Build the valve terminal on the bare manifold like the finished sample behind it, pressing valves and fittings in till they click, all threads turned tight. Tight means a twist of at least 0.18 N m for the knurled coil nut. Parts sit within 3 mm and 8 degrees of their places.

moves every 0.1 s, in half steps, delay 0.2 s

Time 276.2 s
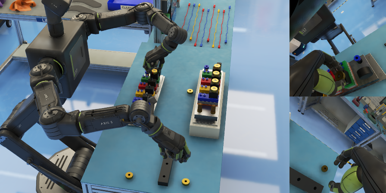C538 R507749476500600500597500477041t515519624i524574625m506575625r490540566l478539559e410717489 L497753617500600499599500483017t518469624i524437625m506437625r490457556l478458551e486709672

L498496504500532500500l500500499
hold
hold
Lt492473489r500500499
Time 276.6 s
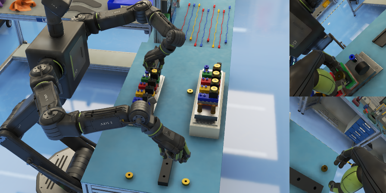C538 R507749475500600500597500477041t515519624i524574625m506575625r490540566l478539559e410717489 L497753617500600499593500462017t519469624i524437625m506437625r490457556l478458551e485706669

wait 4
L496496503t491474489
hold
hold
Lt494486496i499507498m500506498
Lt501500500i500499500m500501500
Lt500502500i500498500m500498500
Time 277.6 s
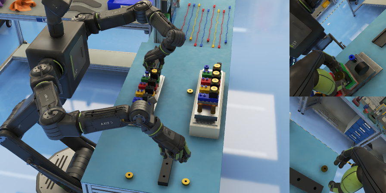C538 R507749476500600500597500477041t515519624i524574625m506575625r490540566l478539559e410717489 L497753617500600499593500463018t518470624i524437625m505437625r490457556l478458550e485706669

Lt500503500i500496500m500496500
Lt498508500i500492500m500491500r500501502l500501501
Lt497508499i500493500m501492500r500504504l501502505
Lt497506499m501495500r500501505l501501504
Lt498501500r500501503l501501506
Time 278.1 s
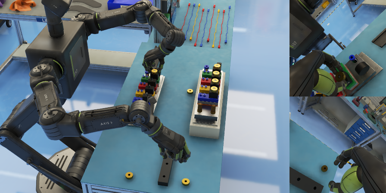C538 R507749476500600500597500477041t515519624i524574625m506575625r490540566l478539559e410717489 L497753617500600499592500462030t518475625i524431625m505431625r490457556l478459551e485706669

Lr500500506l501501504
Ll501501504e498490495
Lt499499500r500501505
Lr500500502
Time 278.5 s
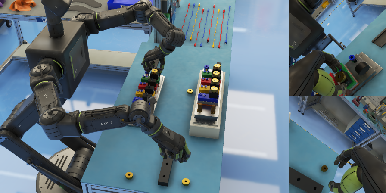C538 R507749476500600500597500477041t515519624i524574625m506575625r490540566l478539559e410717489 L497753617500600499592500462036t516479624i524428625m506428625r490459563l479461557e485705668

Ll500500501
hold
L499488502500498500500t500503500i500498500m500498500
L499468502501494498500e494478495
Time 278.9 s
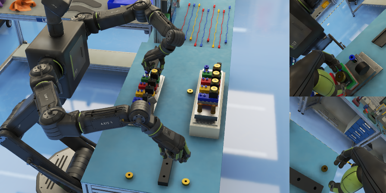C538 R507749476500600500597500477041t515519624i524574625m506575625r490540566l478539559e410716489 L497753617500600499592499462035t515478624i524428625m506428625r490460566l479461559e485704668

L504460502501482498500e491468496
L509466500500464500500
L513478500500446500500
L519488498500432500500
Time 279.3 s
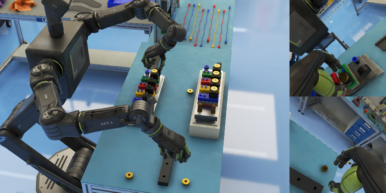C538 R507749476500600500597500477041t515519624i524574625m506575625r490540566l478539559e410717489 L498746616500600499597499476040t515481624i524426625m506426625r490460566l479461560e484700669

L521494497498424499500e500500536
L521496497498420499500e496492545
L520498496498418499500
L520502496498416499500e495508560
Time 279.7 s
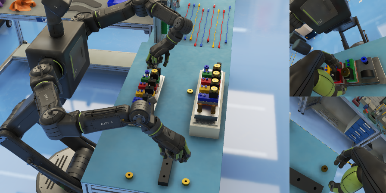C538 R507749476500600500597500477041t515519624i524574625m506575625r490540566l478539559e410717489 L503744615500600500595500530040t515481624i524426625m506426625r490460566l479461560e483699677

L521506497498416499500e492510561
L524506496499416497500e488498556
L522506495501416498500e481486553
L521508497498416499500e479480548
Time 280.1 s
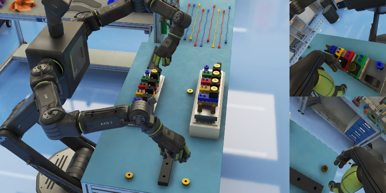C538 R507749476500600500597500477041t515519624i524574625m506575625r490540566l478539559e410717489 L508746614500600500558500581040t515481624i524426625m506426625r490460566l479461560e481700690

L521510497498416499500e476472539
L522508495499416497500e474460525
L522510495499416497500e471448508
L521510497499416497500e468432489
